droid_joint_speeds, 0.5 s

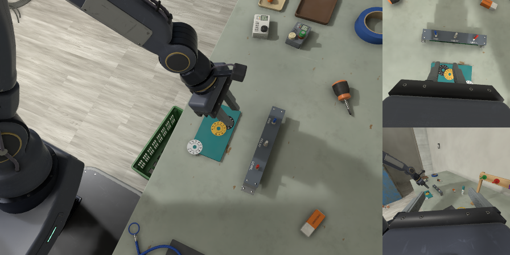R joints -9 -3 -5 135 92 46 43, 383 -38 337, 48 86 -15, 88 -48 3, 110. L joints -108 -23 -146 108 -21 18 152, 425 488 82, 48 2 -87, 6 -100 1, 32. Torso joints 494. Camera 516 232 677, -25 29 -93, 88 46 -9

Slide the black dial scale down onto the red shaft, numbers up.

[0.00, 0.01, 0.00, 0.00, 0.01, 0.00, 0.00, 0.00, -0.03, -0.20, 0.01, -0.05, -0.47, -0.08, 0.40, 0.71, 0.001]
